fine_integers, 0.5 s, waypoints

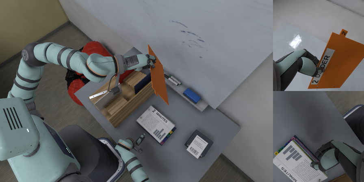R 427 -203 826, 94 4 -35, -35 -2 -94, 22, tips 13 22 104, 18 57 105, 4 57 105. L 566 -134 1371, 62 -11 -78, -65 48 -59, 0, tips 13 -33 104, 19 -42 105, 4 -43 105. Base. Camera 308 -381 1872, 26 37 -89, 73 -68 -8
42677,-20326,82579,-14915,14241,-9925,2176,1290,2225,10439,1755,5667,10510,351,5656,10548,56552,-13381,137145,-12625,22192,-5737,0,1350,-3291,10418,1868,-4160,10532,433,-4326,10532,0,0,0

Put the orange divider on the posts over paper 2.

46996,-20271,91425,-10337,11102,-14054,2166,1286,2255,10453,1752,5645,10511,348,5647,10551,56510,-13455,137162,-12618,22188,-5733,0,1587,-5089,9629,1634,-3005,10026,401,-3736,10229,0,4,3
